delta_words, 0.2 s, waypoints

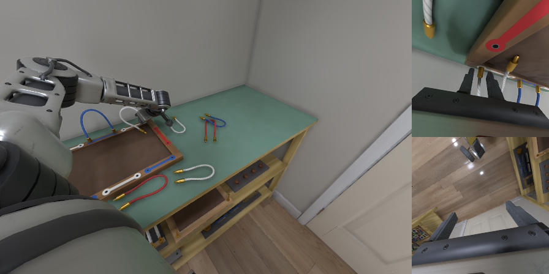R 387 244 -41, 0 100 0, -34 0 94, 110. L -288 410 593, -61 67 42, -57 0 -82, 28. Base. Head 35 41. Camera 1299, 0 66 75, 100 0 0

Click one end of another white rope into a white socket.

R right 0 L down 1 tipaway 0 open 1 B500500500
